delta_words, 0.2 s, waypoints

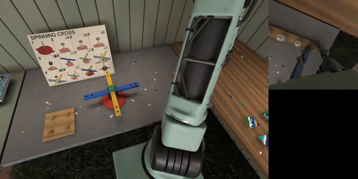R 337 606 415, 0 100 0, 80 0 -61, 40. Base. Camera 648, 0 81 59, 100 0 0

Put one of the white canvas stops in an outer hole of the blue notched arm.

R up 1 close 27
